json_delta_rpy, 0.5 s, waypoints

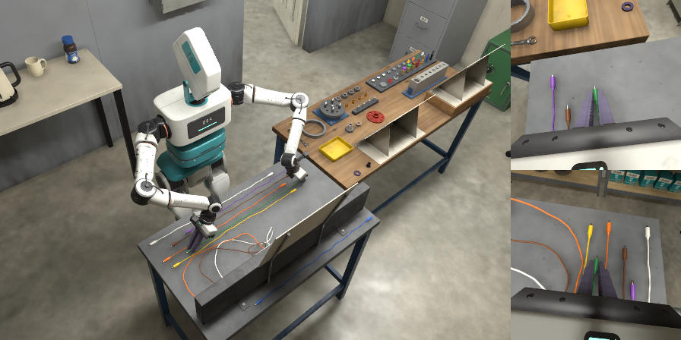R 441 -309 17, -1 -50 -87, -100 1 0, 10. L 443 377 17, 0 50 -87, 100 0 0, 10. Base. Camera 1400 -822 1716, -50 45 -74, 63 77 4

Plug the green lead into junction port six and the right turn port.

{"right": {"position": {"x": 43.6, "y": -4.2, "z": 64.8}, "rotation": {"roll": 0.2, "pitch": -0.1, "yaw": 22.3}, "grip": 0.00}, "left": {"position": {"x": 40.3, "y": -66.1, "z": 64.9}, "rotation": {"roll": -1.0, "pitch": -2.0, "yaw": -22.2}, "grip": 0.00}}
